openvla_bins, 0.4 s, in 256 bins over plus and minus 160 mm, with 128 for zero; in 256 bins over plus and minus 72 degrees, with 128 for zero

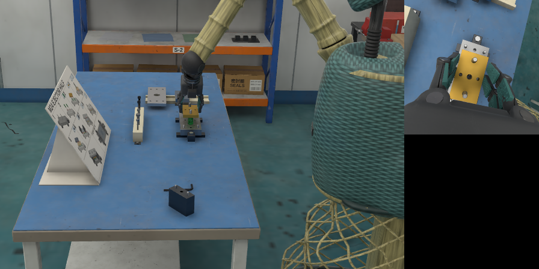R -47 -113 2234, -6 63 78, 100 0 8, 60. Base. Camera 922, 3 -91 -42

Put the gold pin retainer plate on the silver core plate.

128 129 129 128 128 128 173 128 128 128
